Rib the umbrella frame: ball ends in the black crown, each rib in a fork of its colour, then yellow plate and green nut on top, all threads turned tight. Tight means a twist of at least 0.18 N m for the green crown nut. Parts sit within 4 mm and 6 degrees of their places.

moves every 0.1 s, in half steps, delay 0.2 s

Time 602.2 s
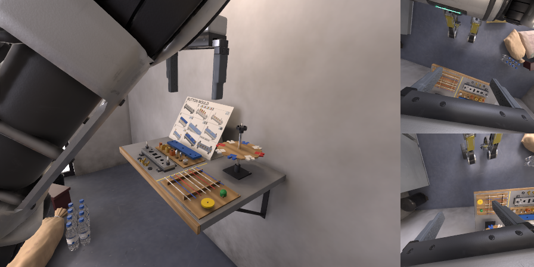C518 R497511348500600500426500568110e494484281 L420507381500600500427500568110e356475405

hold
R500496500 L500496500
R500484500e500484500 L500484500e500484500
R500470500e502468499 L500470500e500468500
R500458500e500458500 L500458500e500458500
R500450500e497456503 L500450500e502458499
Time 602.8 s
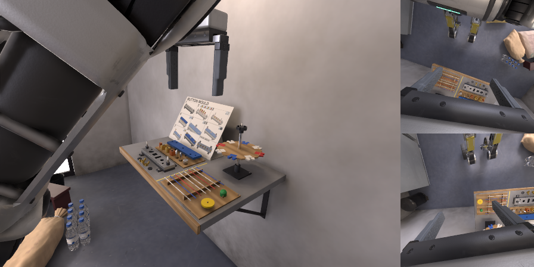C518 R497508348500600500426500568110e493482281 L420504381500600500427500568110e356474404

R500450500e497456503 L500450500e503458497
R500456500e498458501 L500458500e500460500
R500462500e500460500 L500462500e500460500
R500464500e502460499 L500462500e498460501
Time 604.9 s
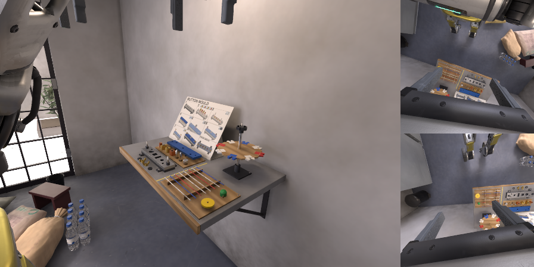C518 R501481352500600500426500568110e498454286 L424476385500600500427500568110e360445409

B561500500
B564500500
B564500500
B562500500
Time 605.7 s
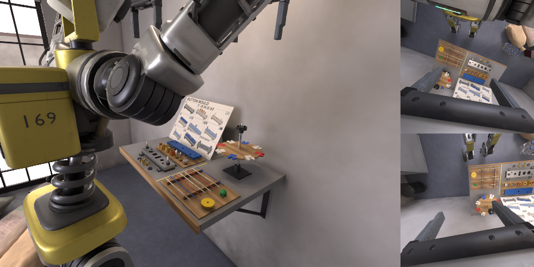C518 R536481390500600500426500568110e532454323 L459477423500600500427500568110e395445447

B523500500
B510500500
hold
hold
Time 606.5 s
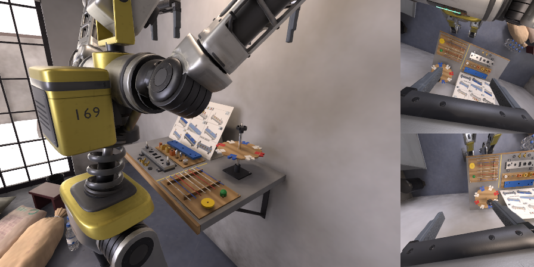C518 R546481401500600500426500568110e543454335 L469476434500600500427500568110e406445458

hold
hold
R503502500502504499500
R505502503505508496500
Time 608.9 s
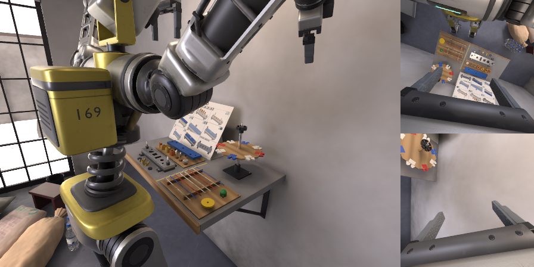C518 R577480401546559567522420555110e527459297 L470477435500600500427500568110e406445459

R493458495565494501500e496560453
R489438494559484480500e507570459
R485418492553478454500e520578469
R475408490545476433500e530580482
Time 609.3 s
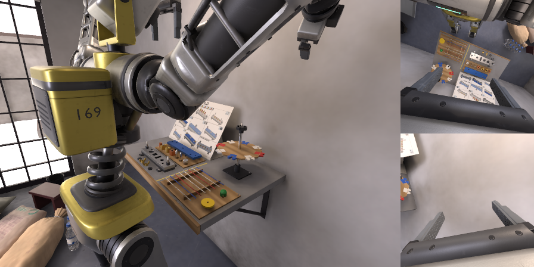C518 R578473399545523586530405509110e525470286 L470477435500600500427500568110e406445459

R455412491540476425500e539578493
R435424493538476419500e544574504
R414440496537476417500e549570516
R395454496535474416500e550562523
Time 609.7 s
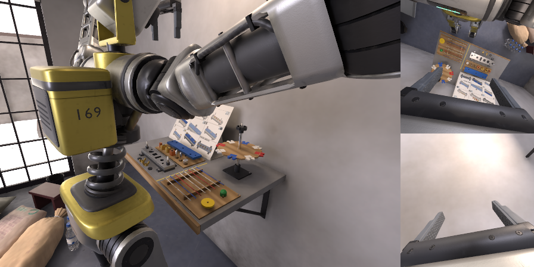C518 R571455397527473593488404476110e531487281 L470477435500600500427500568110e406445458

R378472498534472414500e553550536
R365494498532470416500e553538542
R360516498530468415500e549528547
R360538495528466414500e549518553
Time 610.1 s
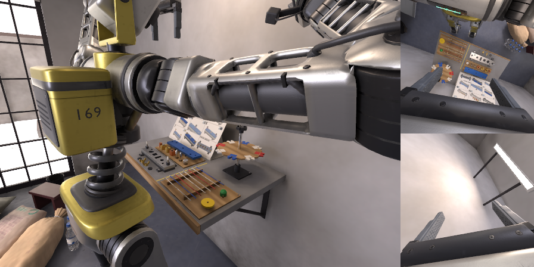C518 R549445396482446582443438447110e541501286 L470476435500600500427500568110e406445458

R367558491525464414500e546508555 Le499498498
R376576489524464415500e540498558
R385594487521462412500e537488561
R407606488518462415500e532478557
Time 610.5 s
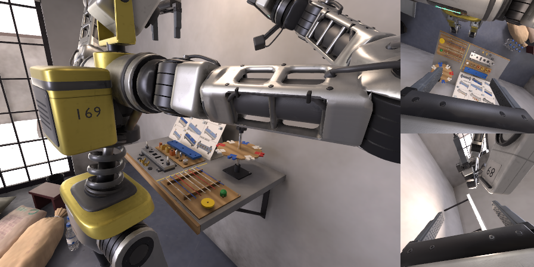C518 R520452395432459561437492423110e552505297 L470477435500600500427500568110e406445458

R431610486514462419500e526470554
R453612486511464421500e521464554
R475610487509466423500e517464549
R497604487506468425500e510458545
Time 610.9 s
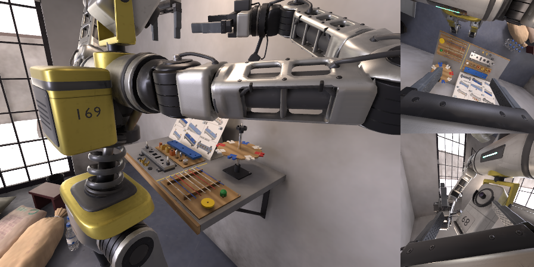C518 R498474393406506533471536411110e559501310 L470477435500600500427500568110e406445458

R514596488502470429500e505454539
R526584490500474433500e502458536
R537570491498476438500e499460533
R544558493497478442500e495458528
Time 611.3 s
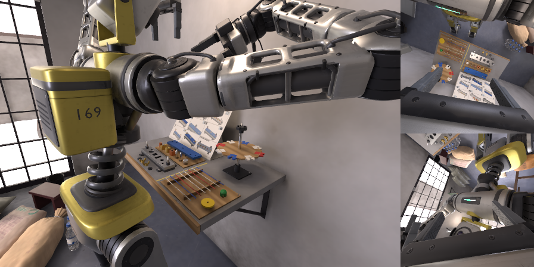C518 R497497390418556511517543411110e561492319 L470477435500600500427500568110e406445458

R549546495496482447500e493460522
R549534495495484451500e493464519
R547524496494486457500e492466518
R543516497495490464500e491472514
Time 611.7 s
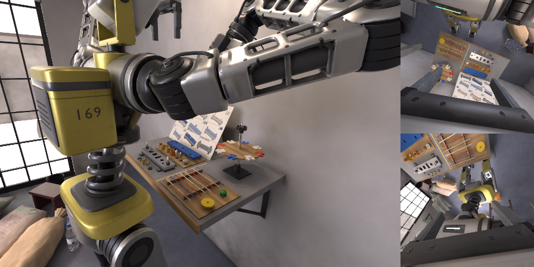C518 R506510388449586498548527416110e561483326 L470477435500600500427500568110e406445458

R537510497496492469500e491476511
R531506496496494474500e494482508
R523504499497496481500e495486504
R516502500498498489500
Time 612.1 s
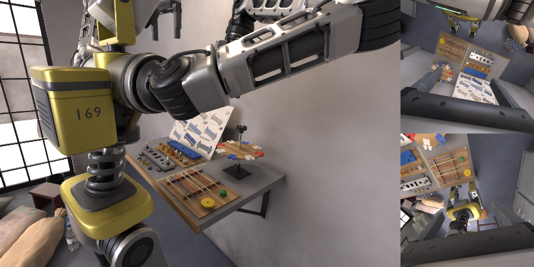C518 R515514387476597491560508420110e559477329 L470477435500600500427500568110e406445458

R507500499
hold
hold
hold
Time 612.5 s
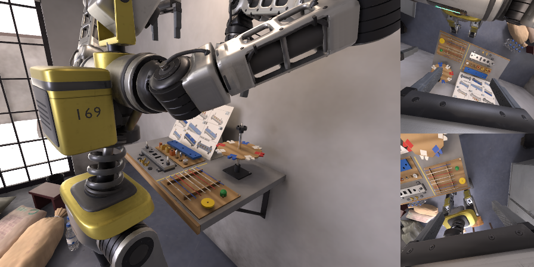C518 R519515387486598489562500421110e558475330 L470477435500600500427500568110e406445458

hold
L505516503500498500460
L511538506499492498460
L519566513496474498460
L524584516495456497460
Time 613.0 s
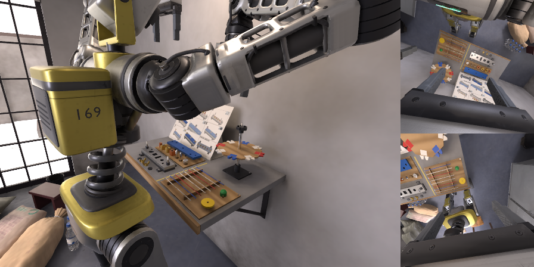C518 R519515387486598489562500421110e558475330 L470479435500600500426500567081e406445459

L524588516490436495460e497520527
L522580513488422495484
L519572513486416496500
L518566511486414499500e496520522
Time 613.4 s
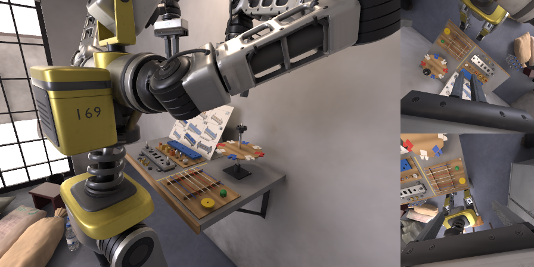C518 R519515387486598489562500421110e558475330 L475497438503600495406505534013e406449464

L516564510484414500500e497518518
L515564511482414500500e497518518
R500500500 L515562511480414502500e499520520
L515564511478414506500e503518519
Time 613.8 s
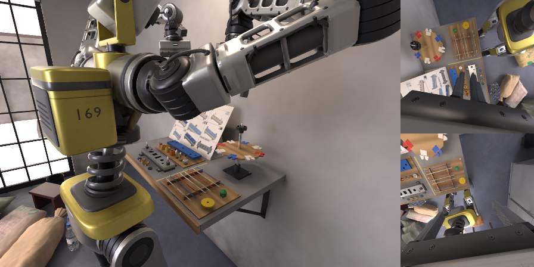C518 R519515387486598489562500421110e558475330 L479512441509599488405505470013e405453468

L518564511477416507500e507522520
L516564510475416508500e507518517
L515564511475416511500e510522520
L516562510475418511500e513526523
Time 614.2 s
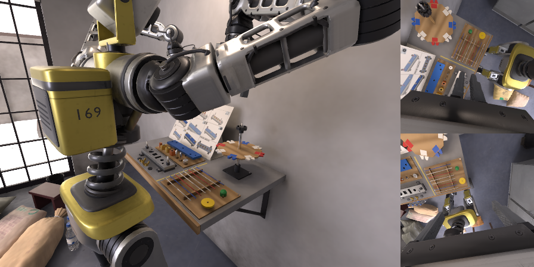C518 R519515387486598489562500421110e558475330 L483526443516597479442492419013e406457472

L516564510472418514500e512540532
L516564510471418515500e509548535
L515564511470418518500e511552533
L515564508469420519500e508556533
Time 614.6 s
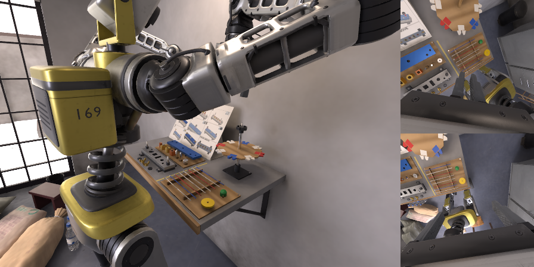C518 R519515387486598489562500421110e558475330 L486540445521593471502470405013e408463478

L518564508469420519500e509560532
L516564510467422521500e510556526
L515562508464422523500e509554522
L517564507463424525500e510554520
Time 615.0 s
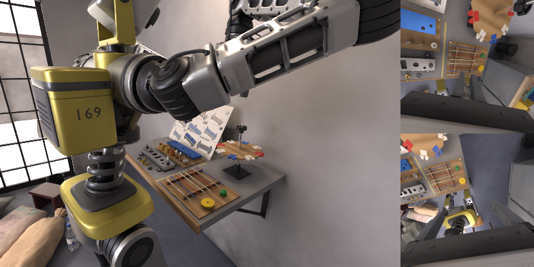C518 R519515387486598489562500421110e558475330 L490554447527590465559455433013e411476485

L517564507463426525500e512552516
L517564507463426527500e512552514
L517566507460428530500
L520568504460430530500
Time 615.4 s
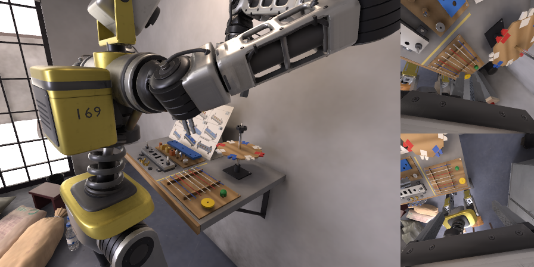C518 R519515387486598489562500421110e558475330 L493569448533584458591459490013e413488489

L521578503461432529500
L525586502463440527500
L526588496472456522500
L526580490483474515500
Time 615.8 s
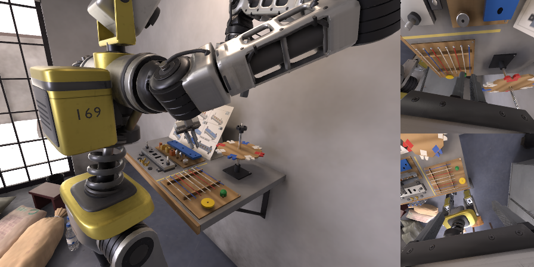C518 R519515387486598489562500421110e558475330 L498585449538579451587486547013e418499491

L522558489494488505500
L515534490
L506514495
L502504499500500500500
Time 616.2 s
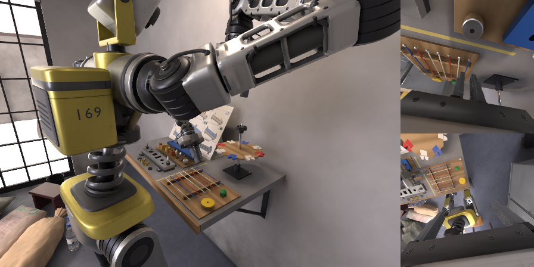C518 R519515387486598489562500421110e558475330 L503600447540577449578500562013e427512490

hold
L500498500
hold
hold
hold
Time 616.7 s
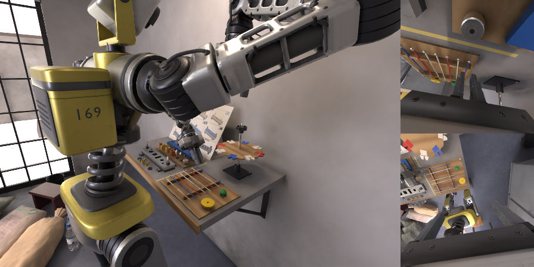C518 R519515387486598489562500421110e558475330 L504601446540577449578500562013e428513490

L508506488
L514514474
L518522469
L519524473
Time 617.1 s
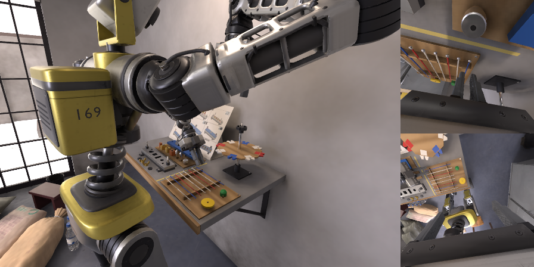C518 R519515387486598489562500421110e558475330 L505602445540576449578500562013e429513489

L516524478
L512522484
L506514489
L502506496500500500486
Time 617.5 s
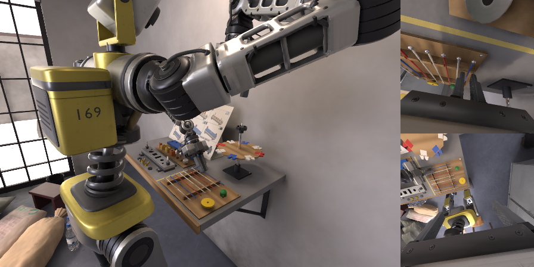C518 R519515387486598489562500421110e558475330 L508607439540577450578500562013e436516487

hold
hold
hold
L501498502
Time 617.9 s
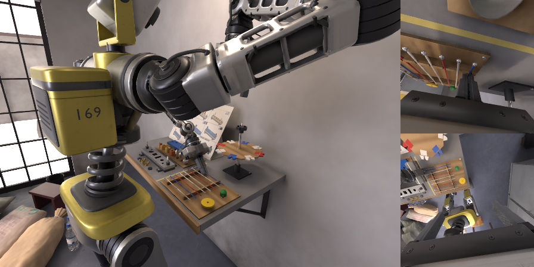C518 R519515387486598489562500421110e558475330 L509608438540577449578500562002e437518486

L503484503
L502462506502502499500
L508432515506508495500
L513412521512518487500
L515410524523538475500
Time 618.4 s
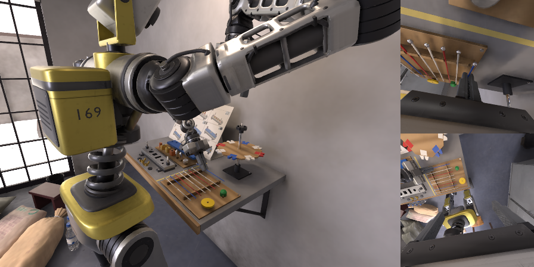C518 R519515387486598489562500421110e558475330 L509603439540577450579499561002e437515487

L515422524533554465500
L517434522539562460500
L516442521542564460500
L517446520542564460500
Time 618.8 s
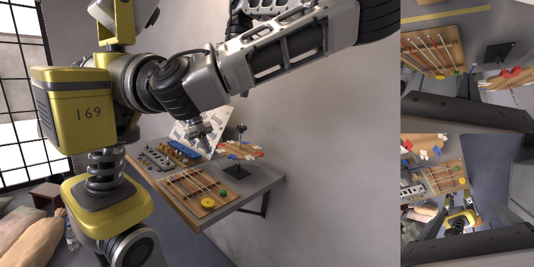C518 R519515387486598489562500421110e558475330 L513584445541578453591471531002e432503488

L518448521542564460500
L520450523544566462500
L520450523545566463500
L523450523543566465500
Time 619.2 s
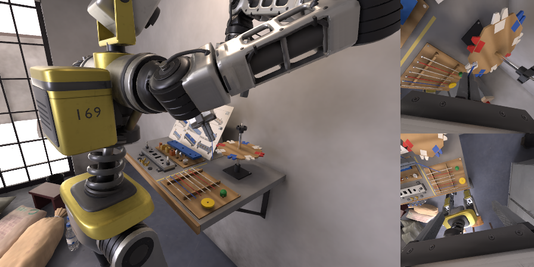C518 R519515387486598489562500421110e558475330 L516572449543580457578444473002e429500489

L524452521545566466500
L525454523545566466500
L528454523545568466500
L530456522546568468500
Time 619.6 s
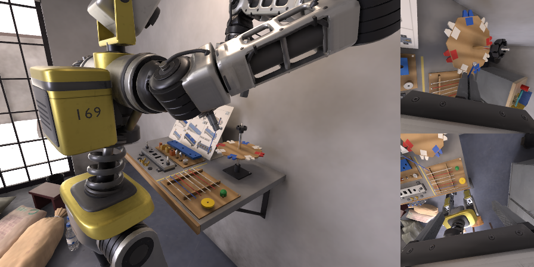C518 R519515387486598489562500421110e558475330 L521562454544581463536446424002e428499489

L533458522547568469500
L537462524547568472500
L541466525547568472500
L547474523547568472500
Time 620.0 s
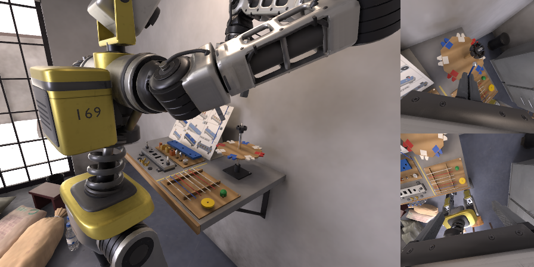C518 R519515387486598489562500421110e558475330 L528552459546583468480474405002e431499488

L550482520548568473500e542500484
L553494518548568476500e547502480
L556506515548570476500
L556528509548568476500
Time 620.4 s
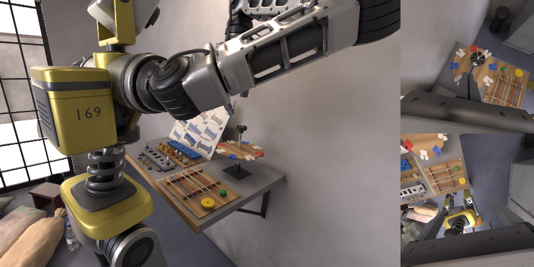C518 R519515387486598489562500421110e558475330 L539547464548584473433515427002e439499486

L555546502547564478500
L546560492536550484500
L531568484525534489500
L515554484513518494500
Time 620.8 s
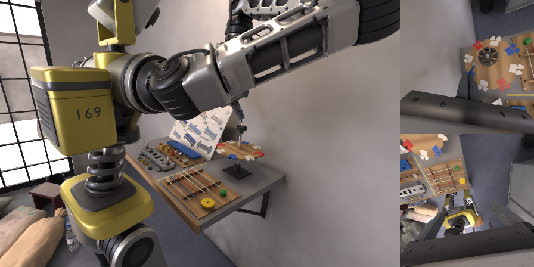C518 R519515387486598489562500421110e558475330 L551554465550584478414545476002e450504480

L502534487
L499516493
hold
hold
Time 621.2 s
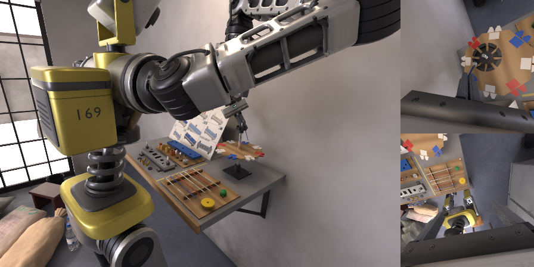C518 R519515387486598489562500421110e558475330 L554564462550584479414549490002e454510478

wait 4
L500506497
L500514494
L500518494497500503500
L500518497494500502500
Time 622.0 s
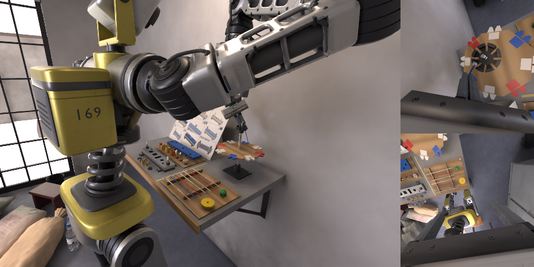C518 R519515387486598489562500421110e558475330 L554565462550584479414549490002e454511478

L497518497493500504500
L498516494491500505500
L499510496491500505500
L499510496493500504500
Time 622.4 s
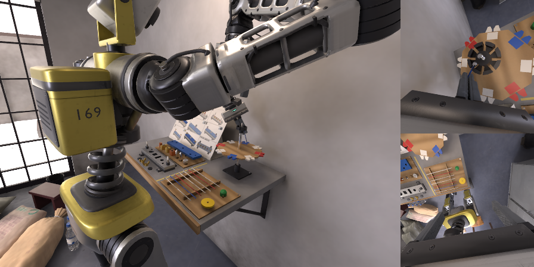C518 R519515387486598489562500421110e558475330 L553569461549584476413547488002e455513477

hold
hold
hold
L499500498500500500512
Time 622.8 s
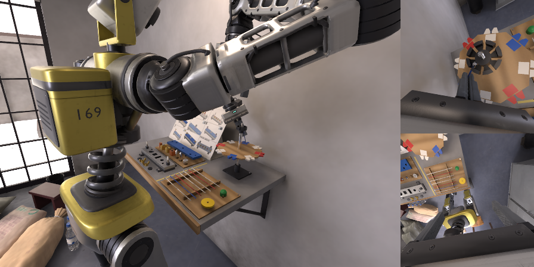C518 R519515387486598489562500421110e558475330 L553571460546584471411544485002e456515476

hold
hold
hold
L497492505
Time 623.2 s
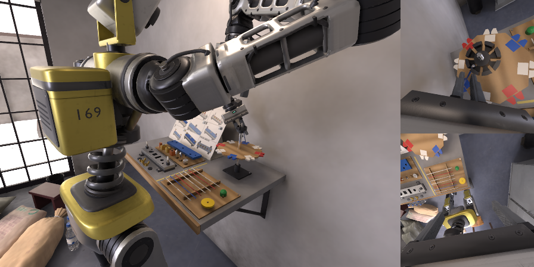C518 R519515387486598489562500421110e558475330 L553571460546584471411544485014e456515476

L488480513
L467474513495490504500
L436476506486474512500
L424486495476456518500
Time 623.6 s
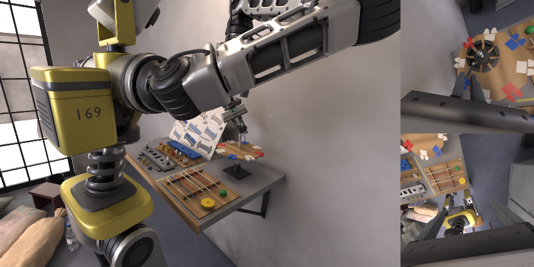C518 R519515387486598489562500421110e558475330 L552569461546584471411544485014e455514477

L436498487469440525500e450470528
L449508484463430530500
L457512484461424531500
L459514483462424533500
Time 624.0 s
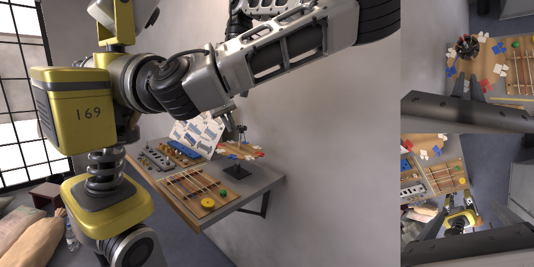C518 R519515387486598489562500421110e558475330 L538566461544585472417528452014e443509485

L460516485464424532500
L461518483465422530500
L464520484465422530500
L464522484467422532500
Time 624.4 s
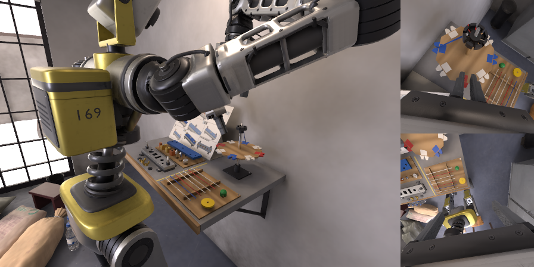C518 R519515387486598489562500421110e558475330 L529569457539588472455492411014e438505487

L464522484468422531500e493478501
L464522484470422532500e493478501
L466524482470420532500
L469526482471420531500
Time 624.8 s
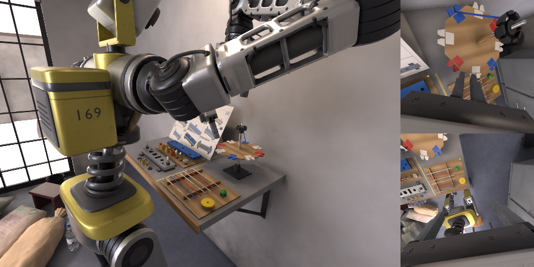C518 R519515387486598489562500421110e558475330 L521573454535589472515465408014e435502487

L469528482473420529500
L469528482474420531500
L469528482474420531500
L471530483475418530500e509486495
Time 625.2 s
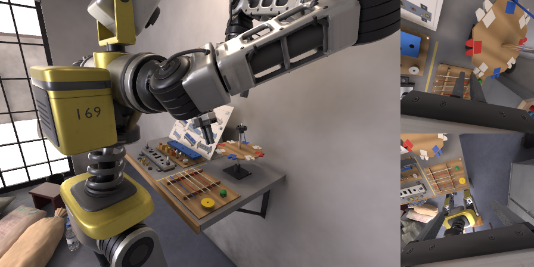C518 R519515387486598489562500421110e558475330 L513579450531591473571459443014e434499487

L473532481477418531500e515482492
L474534483477418531500
L473538481478418530500e513514497
L474546480481426527500e508526501
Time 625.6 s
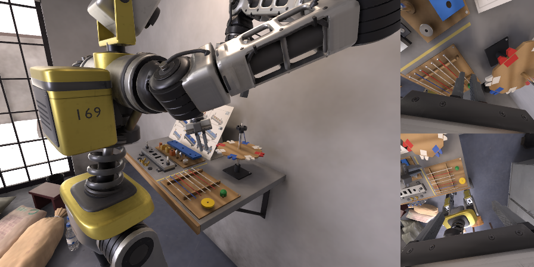C518 R519515387486598489562500421110e558475330 L507585446526593473596474503014e436496486

L476556476484440522500e516528497
L486554478491462514500e516538497
L494542484495482507500e506548500
L499524493e495536504
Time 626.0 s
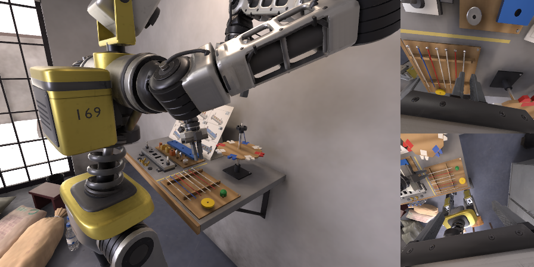C518 R519515387486598489562500421110e558475330 L501596442522594473583496556014e439500486

hold
L501500502
hold
hold
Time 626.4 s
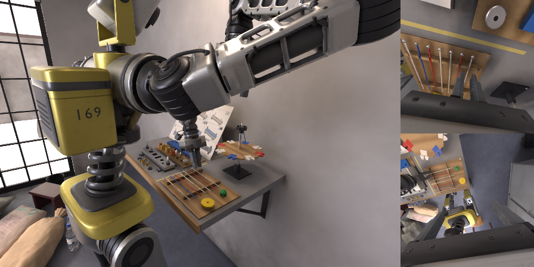C518 R519515387486598489562500421110e558475330 L500602439521594473578500562014e440507486

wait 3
L506518492e509524495
L512534484e510544494
L511534485e508546493
L508526491e502534496
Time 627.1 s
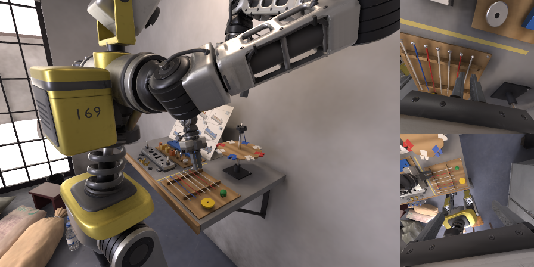C518 R519515387486598489562500421110e558475330 L501604438521594473578500562014e440509486

L506514495e500524497
L503506497500500500486e499516498
Le496506501
L498500501
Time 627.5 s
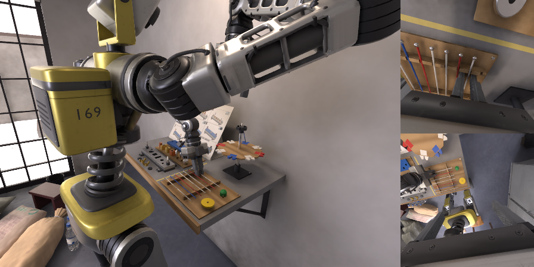C518 R519515387486598489562500421110e558475330 L503609436521594473578500562013e441517485

hold
L500498500
L501484504
L504464510502502499500
L511440525503516495500
